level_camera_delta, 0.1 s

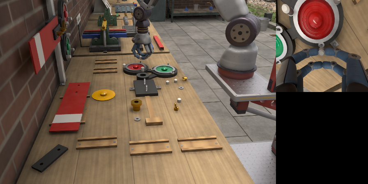R 23 482 1327, 0 100 -1, -82 1 57, 11, tips 19 -14 131, 18 13 130, -18 7 128, -18 -6 128. Base. Camera 522, 0 47 88, 100 1 0

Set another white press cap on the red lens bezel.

R497503493503500498489t500505497i500491496m500498499r500503499 B500500500
